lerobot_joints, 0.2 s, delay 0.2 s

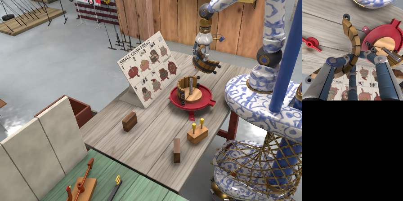R joints 2 1 13 125 3 54 -76, 379 73 206, 0 5 -100, 10 99 5, 22, tips 0 -8 147, 21 12 147, -22 13 148. Torso joints 520. Base. Camera -268 1154 914, 55 -55 -62, -75 -66 -8
{"j1.pos": 2.2, "j2.pos": 0.8, "j3.pos": 13.0, "j4.pos": 124.9, "j5.pos": 3.4, "j6.pos": 53.8, "j7.pos": -75.6, "grip.pos": 16, "thumb_x.pos": 0.0, "thumb_y.pos": -8.0, "thumb_z.pos": 146.9, "index_x.pos": 20.8, "index_y.pos": 12.2, "index_z.pos": 147.0, "middle_x.pos": -21.9, "middle_y.pos": 12.7, "middle_z.pos": 148.3, "t1.pos": 520.1, "forward.pos": 0.0, "left.pos": 0.0, "turn_left.pos": 0.0}

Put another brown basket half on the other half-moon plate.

{"j1.pos": -3.6, "j2.pos": 2.6, "j3.pos": 18.4, "j4.pos": 118.6, "j5.pos": -4.4, "j6.pos": 57.6, "j7.pos": -82.3, "grip.pos": 5, "thumb_x.pos": 0.0, "thumb_y.pos": 12.9, "thumb_z.pos": 135.1, "index_x.pos": 14.0, "index_y.pos": -6.8, "index_z.pos": 140.1, "middle_x.pos": -12.9, "middle_y.pos": -7.3, "middle_z.pos": 140.1, "t1.pos": 520.2, "forward.pos": 0.0, "left.pos": 0.0, "turn_left.pos": 0.0}
